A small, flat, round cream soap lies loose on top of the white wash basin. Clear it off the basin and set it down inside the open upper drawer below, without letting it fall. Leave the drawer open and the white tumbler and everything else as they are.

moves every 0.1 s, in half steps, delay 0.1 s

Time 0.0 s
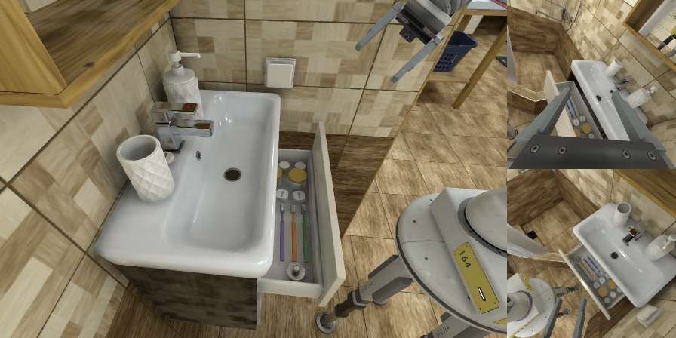C547 R553555371428542445431460560080e621492332

hold
R493506497504502495500
R479512493511506485500
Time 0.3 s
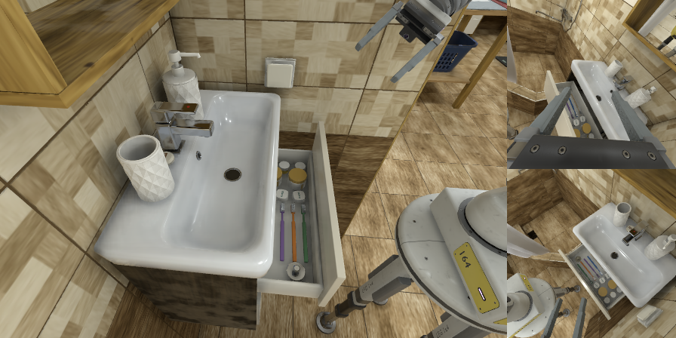C547 R553555371428543445431460560080e621492331

R459524485520512472500
R438536478529520462487
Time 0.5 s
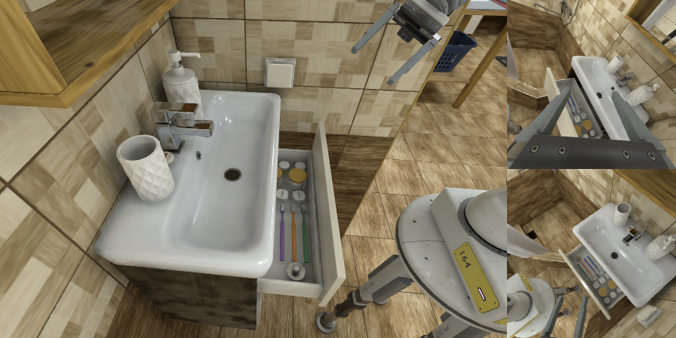C547 R549557370431553451429463560080e622492327

R421544471533530462500
R408546470536538465486
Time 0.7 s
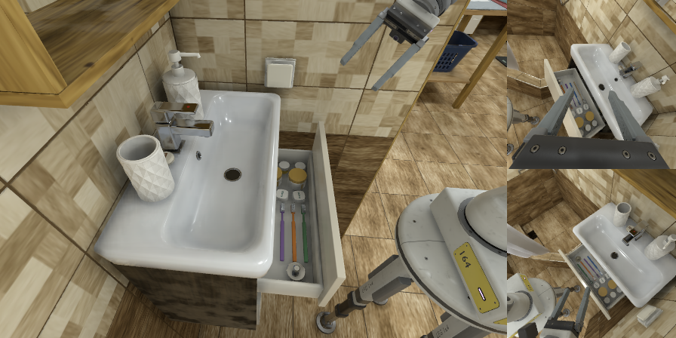C547 R542562367435567464430465562067e624492320

R396544468533544477500
R391542465529546488487
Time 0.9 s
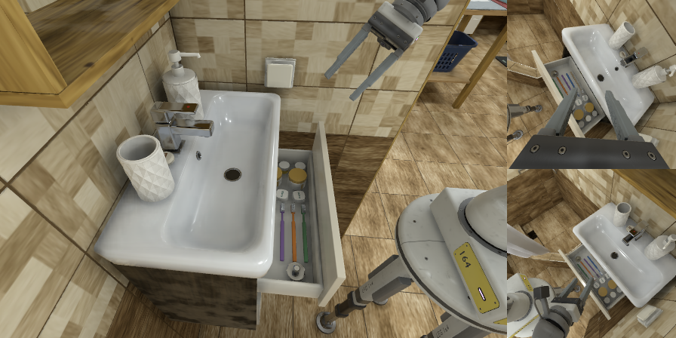C547 R531567363438576482436464568053e626492315

R390542463521546502500
R386542461512546514486
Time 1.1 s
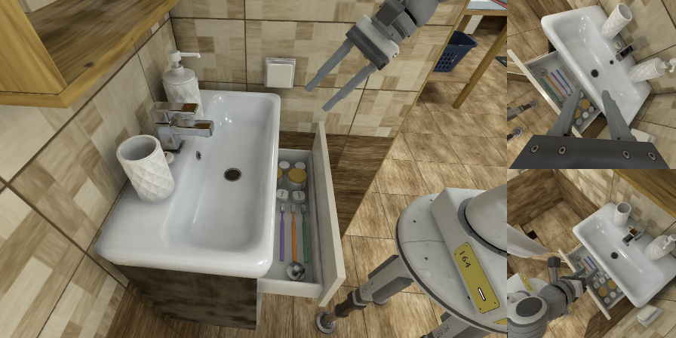C547 R520571360437578498446459574041e625492314

R386540461497546523500
R388538462484546528486
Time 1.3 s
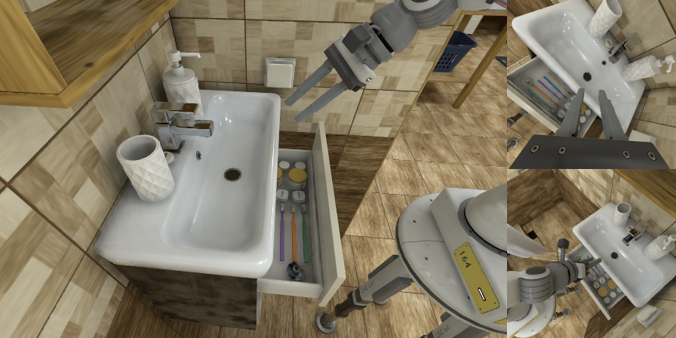C547 R509575356432573508462455581027e622492317

R399532467479540530500
R418526474480532528500
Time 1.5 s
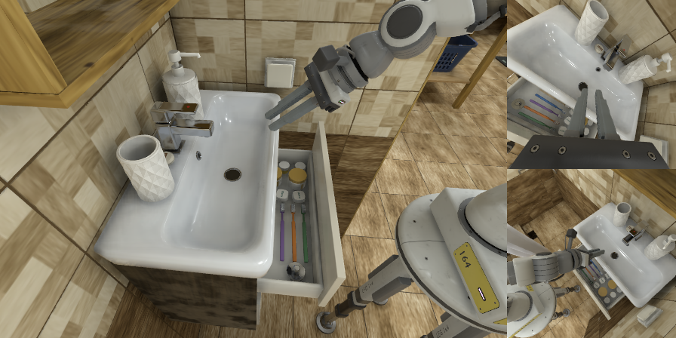C547 R499578352427567513478459588013e616492324

R431522478484528524500e442510541
R432522480483526521500e436514534
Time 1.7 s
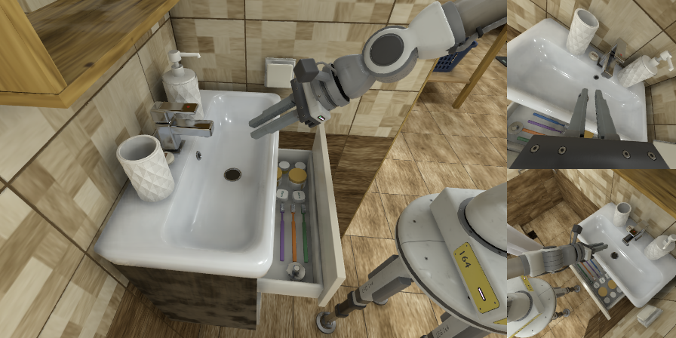C547 R492580350423561517490463592013e611493328

R418528479476532527500
R403534488467538532500
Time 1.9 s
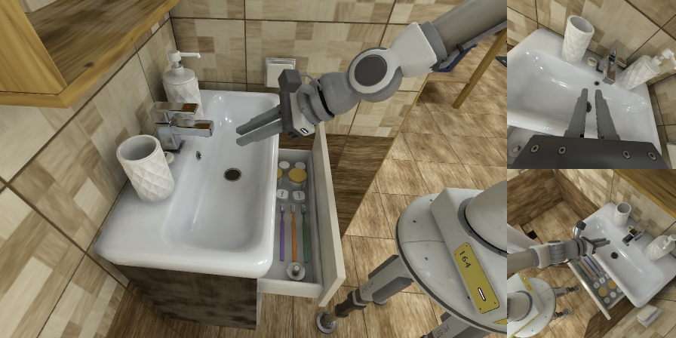C547 R484583348420556520503470595013e603495332

R395540493465538533500
R397542503467532527500
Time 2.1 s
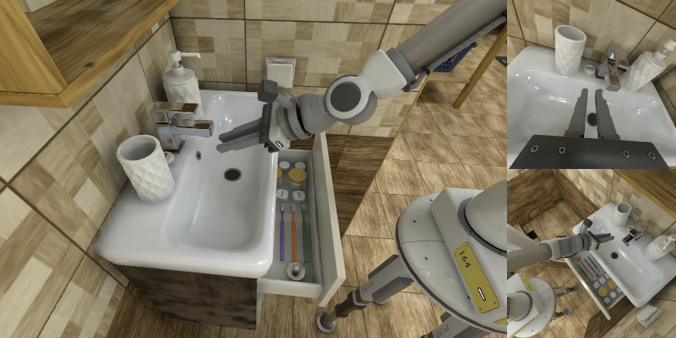C547 R473587347417550525518483597013e591500339

R414538510475522518500
R430532512485512511500
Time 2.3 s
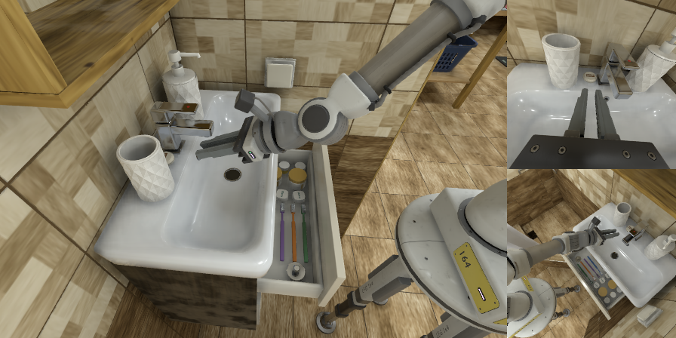C547 R464591348416547527528494596013e581506344

R450522512491506505500
R462516512494502504500
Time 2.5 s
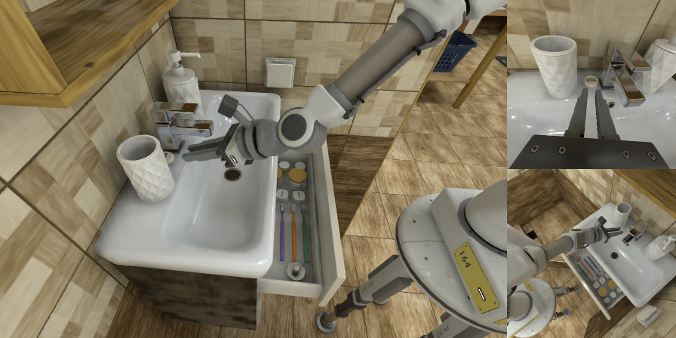C547 R459594349416546528530497595013e576510346

R475510509
R482508506497500501500
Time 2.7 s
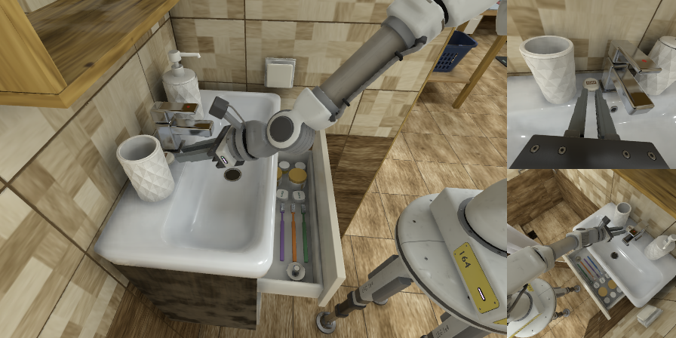C547 R456595350415546528530499595013e574512348

R488506504
R490504502
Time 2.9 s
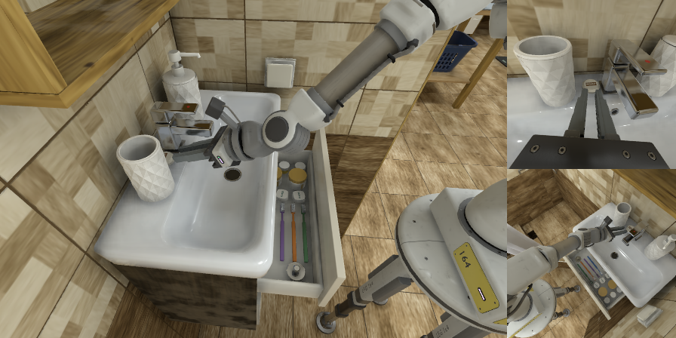C547 R454595350415546527531500595013e573513348

hold
hold
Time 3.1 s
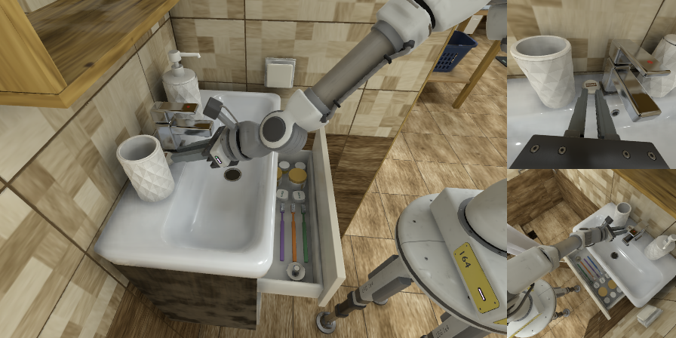C547 R454596351415546527531500595013e573513348

hold
R485500505499502502500
R468502510
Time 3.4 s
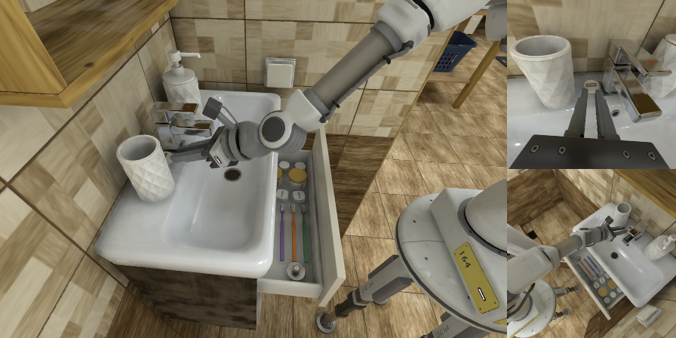C547 R454596351415546527531500595013e572514348

R447506517
R440508520
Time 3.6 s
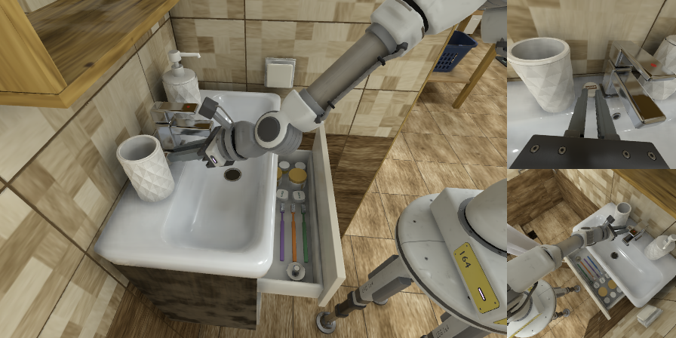C547 R449596352415545528531500595013e569516349

R445512518
R457516515
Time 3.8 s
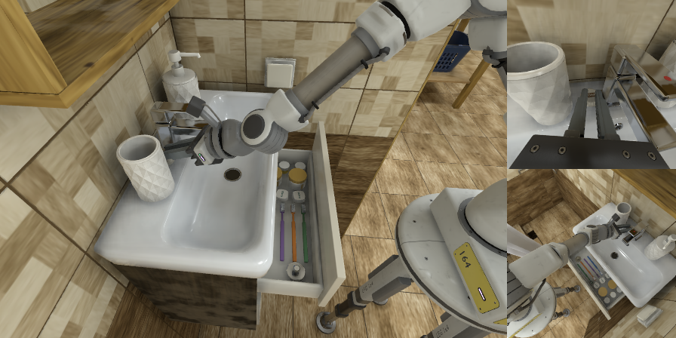C547 R443597354415545528531500595013e565520349

R472514510
R485512505
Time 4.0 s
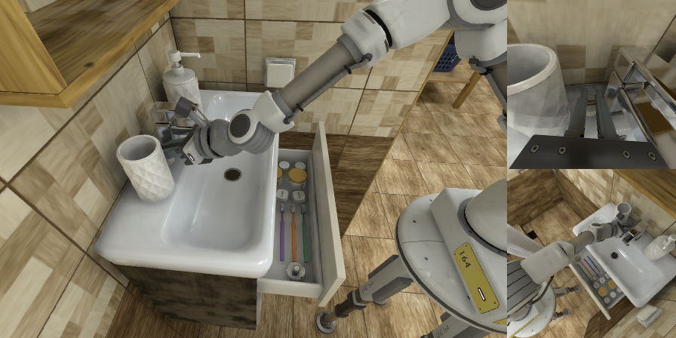C547 R439598355415545528532500595013e563522349

R504510502500500500500
R520510500
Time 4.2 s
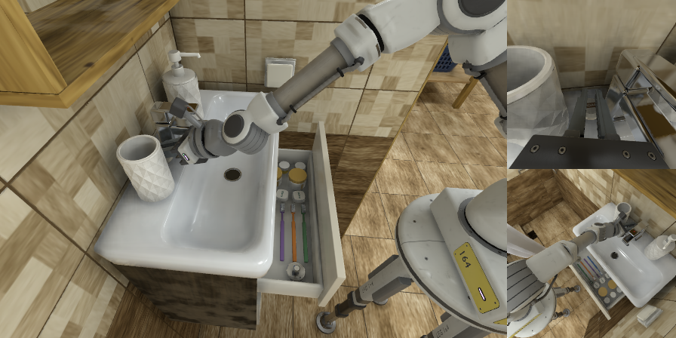C547 R438598356415545528532500595014e562523350

R530510500498502499500
R532510500499504497500
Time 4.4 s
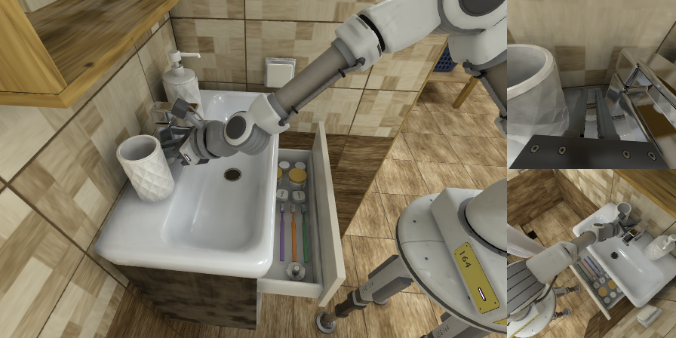C547 R440598356415544528532500595014e564522350

R533510499
R531508498
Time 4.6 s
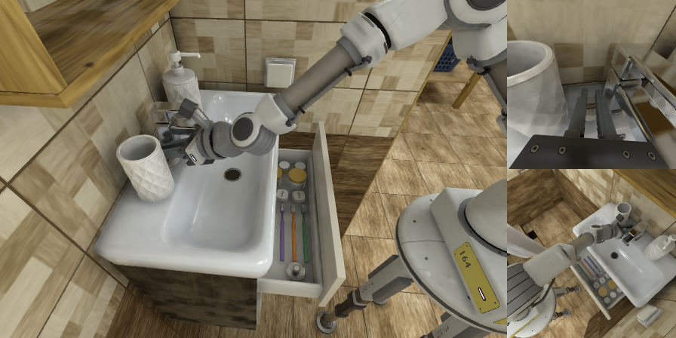C547 R443598355415544529533500594013e565520350

R530500495499502497500
R532490490498504495500
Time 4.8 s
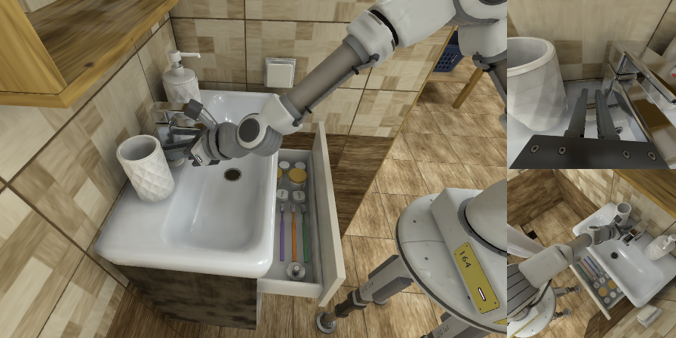C547 R446598355415544530533500594014e567519350

R542486483499506493500
R552486480497508492500
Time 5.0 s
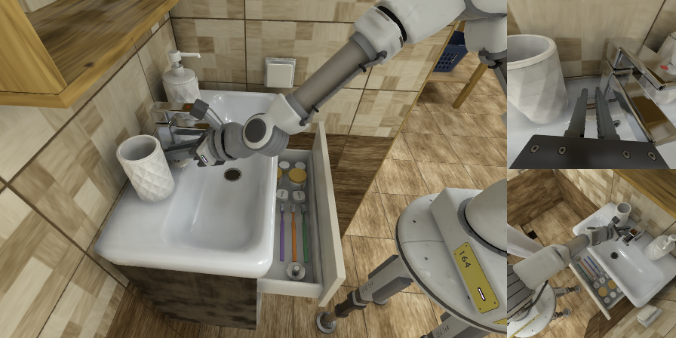C547 R449597354417546531535500594013e570515348

R550494480497508492500
R541498485498508495538
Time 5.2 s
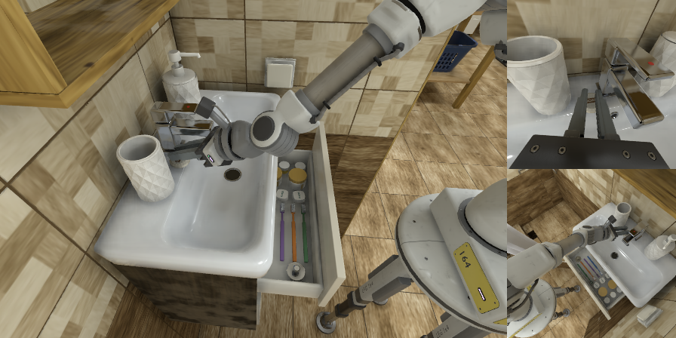C547 R455596352419548532537500593013e573512345

R529502488498506495500
R518502492
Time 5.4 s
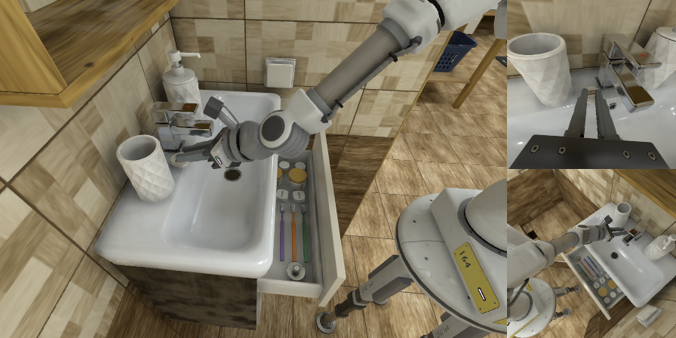C547 R458596351420550534540500592022e574510344

R510502496
hold
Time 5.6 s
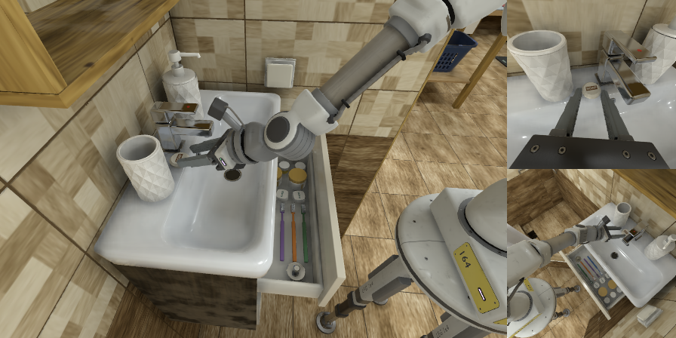C547 R460596350421551534540500592050e575510343

hold
hold
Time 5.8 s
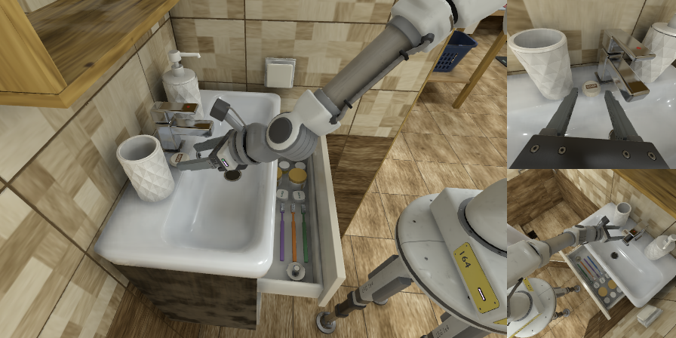C547 R460596350421551534540500592051e575510343

hold
hold
R487508505501502498500
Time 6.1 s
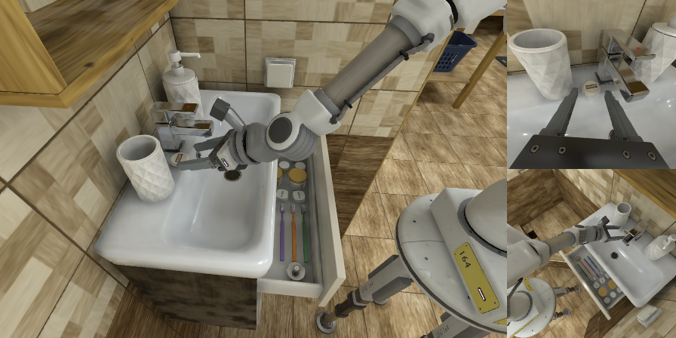C547 R460596350421551534540500592051e575510343

R476514512499504497500
R470520514499506497500
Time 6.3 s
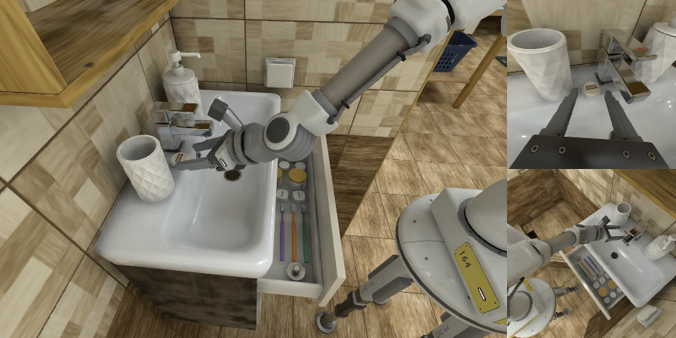C547 R458598351422552535541500591051e573512344

R475518513499506497500
R479514509
